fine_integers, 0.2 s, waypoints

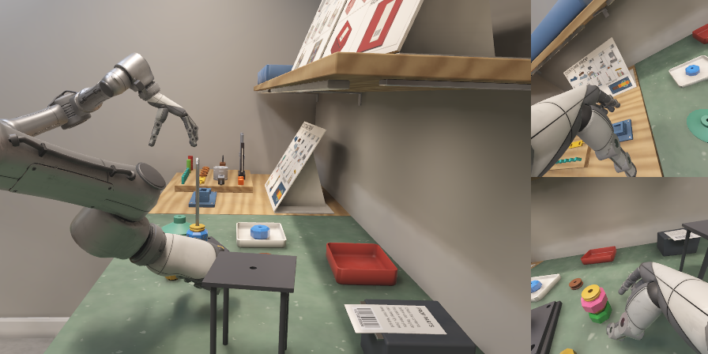R 553 -344 39, 37 60 -71, 85 -52 0, 39, tips 12 12 134, 17 88 136, 7 47 80, -11 44 71. L 603 248 216, 0 0 -100, -100 -1 0, 104, tips 9 10 133, 25 -112 135, 6 -113 135, -11 -113 131. Base. Camera 353 -1077 360, 38 91 -18, 93 -38 3
55339,-34378,3899,-22682,-12693,-9388,3896,1232,1236,13393,1657,8810,13574,699,4694,7967,-1076,4394,7062,60273,24843,21601,22281,-22112,-31,10370,876,996,13307,2488,-11245,13485,649,-11258,13531,-1132,-11315,13132,0,0,0

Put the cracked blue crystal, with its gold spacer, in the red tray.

54312,-35256,6775,-22623,-13152,-9040,3942,1218,1247,13390,1657,8899,13572,651,4685,8003,-1072,4355,7174,60289,24850,21597,22286,-22111,-33,10370,876,996,13307,2488,-11245,13485,649,-11257,13531,-1132,-11315,13132,3,-2,0
